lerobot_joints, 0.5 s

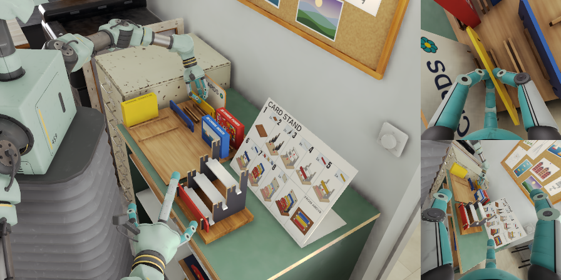R joints 23 55 -2 103 164 -93 44, 423 -249 366, 8 99 -11, 97 -5 25, 142, tips 0 -82 147, 71 41 147, -71 41 147. L joints 53 75 -73 57 142 -71 22, 459 591 79, 32 -36 -88, -82 -57 -6, 1, tips 0 12 147, 5 -4 146, -6 -5 145. Torso joints 451. Base. Camera 527 -798 1017, -2 76 -64, 100 3 1
{"right_j1.pos": 23.1, "right_j2.pos": 55.2, "right_j3.pos": -1.9, "right_j4.pos": 102.8, "right_j5.pos": 164.2, "right_j6.pos": -92.9, "right_j7.pos": 43.5, "right_grip.pos": 100, "right_thumb_x.pos": 0.0, "right_thumb_y.pos": -81.9, "right_thumb_z.pos": 146.7, "right_index_x.pos": 70.7, "right_index_y.pos": 40.8, "right_index_z.pos": 146.7, "right_middle_x.pos": -70.7, "right_middle_y.pos": 40.8, "right_middle_z.pos": 146.7, "left_j1.pos": 53.0, "left_j2.pos": 74.5, "left_j3.pos": -73.1, "left_j4.pos": 57.4, "left_j5.pos": 142.5, "left_j6.pos": -71.5, "left_j7.pos": 21.6, "left_grip.pos": 1, "left_thumb_x.pos": 0.0, "left_thumb_y.pos": 11.8, "left_thumb_z.pos": 146.8, "left_index_x.pos": 5.3, "left_index_y.pos": -4.5, "left_index_z.pos": 146.1, "left_middle_x.pos": -6.0, "left_middle_y.pos": -4.5, "left_middle_z.pos": 145.4, "t1.pos": 450.8, "forward.pos": 0.0, "left.pos": 0.0, "turn_left.pos": 0.0}

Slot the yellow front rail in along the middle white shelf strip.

{"right_j1.pos": 23.1, "right_j2.pos": 55.2, "right_j3.pos": -1.9, "right_j4.pos": 102.8, "right_j5.pos": 164.3, "right_j6.pos": -92.9, "right_j7.pos": 43.5, "right_grip.pos": 100, "right_thumb_x.pos": 0.0, "right_thumb_y.pos": -81.8, "right_thumb_z.pos": 146.7, "right_index_x.pos": 70.7, "right_index_y.pos": 40.8, "right_index_z.pos": 146.8, "right_middle_x.pos": -70.7, "right_middle_y.pos": 40.8, "right_middle_z.pos": 146.8, "left_j1.pos": 58.6, "left_j2.pos": 88.9, "left_j3.pos": -71.5, "left_j4.pos": 87.8, "left_j5.pos": 134.3, "left_j6.pos": -70.6, "left_j7.pos": 43.0, "left_grip.pos": 4, "left_thumb_x.pos": 0.0, "left_thumb_y.pos": -6.3, "left_thumb_z.pos": 136.8, "left_index_x.pos": -12.7, "left_index_y.pos": 7.6, "left_index_z.pos": 132.1, "left_middle_x.pos": 12.0, "left_middle_y.pos": 6.6, "left_middle_z.pos": 132.4, "t1.pos": 450.9, "forward.pos": 0.1, "left.pos": 0.1, "turn_left.pos": 0.0}
